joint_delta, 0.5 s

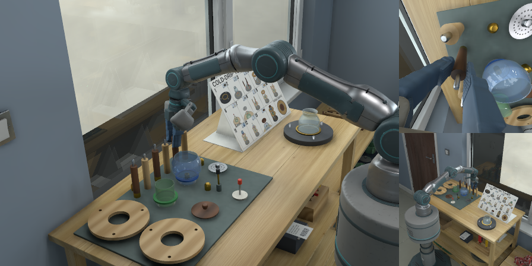R joints 0 64 50 8 63 -71, 789 27 107, 6 13 -99, -92 38 0, 23. Torso joints 205. Base. Camera -190 1222 946, 52 -72 -46, -82 -57 -4

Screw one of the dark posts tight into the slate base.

R501452477496571510478
